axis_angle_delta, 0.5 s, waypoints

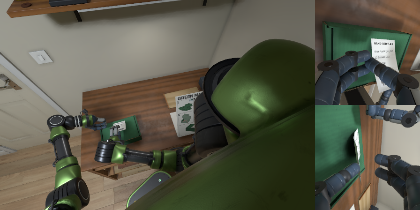R 467 -78 954, 74 -47 -49, 48 -15 86, 22, tips 0 -20 145, 12 19 146, -12 18 146. L 560 -38 937, -15 -48 -87, -26 -83 50, 0, tips 0 5 144, 12 -4 145, -12 -2 145. Base. Head -41 57. Camera 86 -46 1709, 40 -36 -84, -66 -75 0

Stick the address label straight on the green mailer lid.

right position: -0.2 0.4 -0.2; rotation: 0.03 0.00 1.00 0.5; gripper: 2.2; thumb: 0.0 0.0 0.0; index: 0.0 -0.1 0.0; middle: 0.0 0.0 0.0
left position: -0.1 0.0 -0.1; rotation: 0.50 -0.46 0.73 0.3; thumb: 0.0 0.0 -0.1; index: 0.0 0.0 0.0; middle: 0.0 -0.2 0.1
base: 0.0 0.0 0.0
